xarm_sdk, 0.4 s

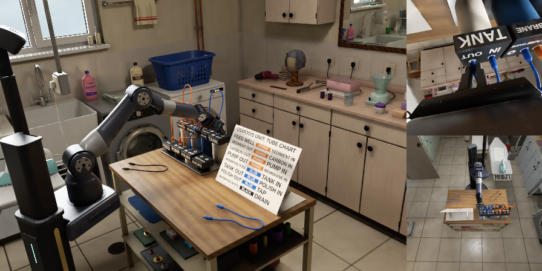R 767 -284 195, 71 -15 -68, 21 98 0, 12. Base. Camera -859 -1200 935, 78 50 -37, 51 -86 -6
arm.set_servo_cartesian([767.4, -283.9, 195.5, 179.7, 46.9, 167.4])
arm.set_gripper_position(94)
base.move(0.0, 0.0, 0.0)

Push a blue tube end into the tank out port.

arm.set_servo_cartesian([767.5, -283.8, 183.7, 179.7, 46.6, 167.4])
arm.set_gripper_position(0)
